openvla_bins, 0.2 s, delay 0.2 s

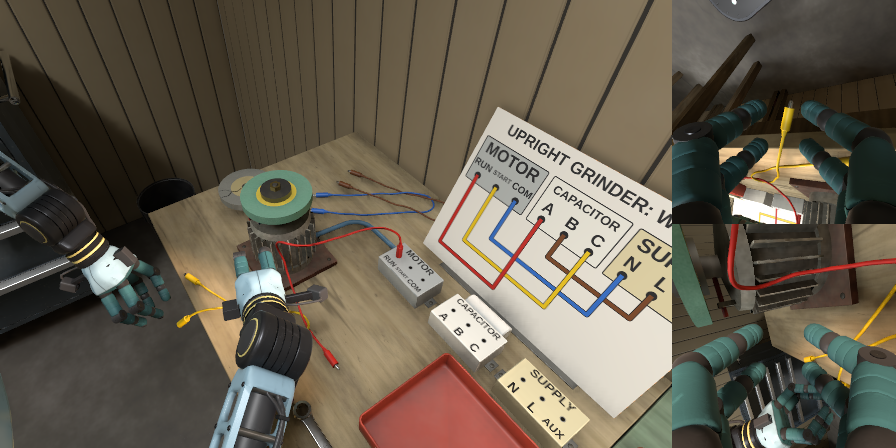R -132 81 675, -28 -27 92, 9 95 30, 32, tips 19 -24 131, 19 24 131, -19 24 131, -19 -24 131. L -330 150 747, 48 73 49, -7 -53 85, 26, tips 19 21 131, 19 -21 131, -19 -22 131, -19 22 131. Base. Camera 1453, -2 -70 -72

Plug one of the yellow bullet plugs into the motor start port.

128 128 128 128 128 128 72 128 128 128 128 128 128 128 128 128 128 128 128 132 136 136 137 131 128 59 128 128 128 128 128 128 128 128 128 128 128 128 128 128 128
